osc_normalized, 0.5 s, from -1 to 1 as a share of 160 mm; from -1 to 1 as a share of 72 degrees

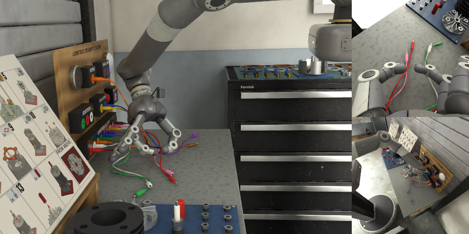R 557 142 53, -40 52 -75, 70 70 12, 16, tips 0 -21 158, 30 122 159, 0 19 160, -30 125 157. Base. Camera 275 1131 411, 22 -94 -24, -97 -22 -3

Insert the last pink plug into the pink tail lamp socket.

[-0.148, 0.081, -0.124, -0.019, -0.016, -0.001, 0.78, 0.000, 0.000, 0.000, 0.000, 0.000, 0.000, 0.000, 0.000, 0.000, 0.000, 0.000, 0.000, 0.000, 0.000, 0.000]
